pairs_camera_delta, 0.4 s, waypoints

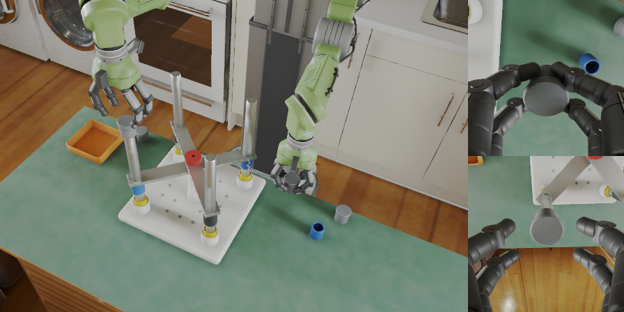R -239 -96 1026, -3 67 74, 90 35 -28, 60, tips 19 -38 146, 18 38 146, -18 38 147, -18 -38 147. L 145 69 1195, -4 68 73, 97 21 -15, 9, tips 20 11 144, 18 -13 144, -18 -13 145, -18 14 145. Base. Camera 1081, 4 -68 -74

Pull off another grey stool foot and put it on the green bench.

R: position x=+2 y=+1 z=+3 rotation rx=-0.4 ry=-0.3 rz=+0.1 grip=-1 thumb thumb_x=+0 thumb_y=+0 thumb_z=+0 index index_x=+0 index_y=+0 index_z=+0 middle middle_x=+0 middle_y=+1 middle_z=+0 ring ring_x=+0 ring_y=+0 ring_z=+0 | L: position x=+31 y=+49 z=+82 rotation rx=+0.1 ry=-2.2 rz=-2.7 grip=-9 thumb thumb_x=-2 thumb_y=-22 thumb_z=-13 index index_x=+2 index_y=+38 index_z=-26 middle middle_x=+2 middle_y=+38 middle_z=-26 ring ring_x=+2 ring_y=-39 ring_z=-27 | base forward=+0 left=+0 turn_left=+0.0
